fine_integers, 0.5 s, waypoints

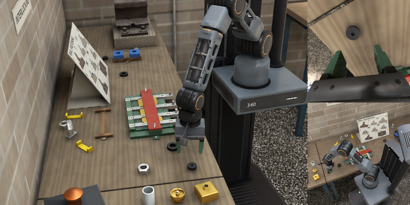R 340 -346 69, -1 0 -100, -32 -95 0, 63. Base. Camera 1400 -678 874, -85 17 -49, 22 97 -4
33997,-34596,6910,30968,-5071,-130,6287,0,0,0

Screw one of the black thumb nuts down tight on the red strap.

37075,-34786,2349,30975,-5047,-143,4587,6,0,3
